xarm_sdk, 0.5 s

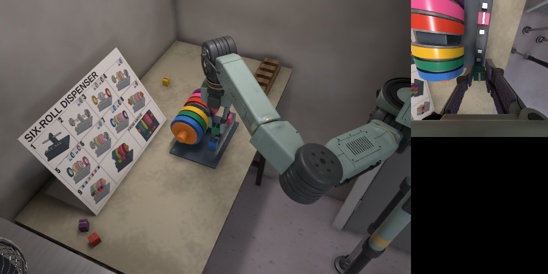R 628 228 146, 0 0 -100, -91 -41 0, 23. Base. Camera 180 765 864, 45 -49 -74, -74 -67 -1
arm.set_servo_cartesian([628.1, 227.8, 146.3, -179.9, 0.0, -66.0])
arm.set_gripper_position(165)
base.move(0.0, 0.0, 0.0)

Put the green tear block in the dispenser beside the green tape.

arm.set_servo_cartesian([634.3, 216.7, 126.4, -179.9, -0.1, -71.7])
arm.set_gripper_position(0)
base.move(0.0, -0.1, 0.0)
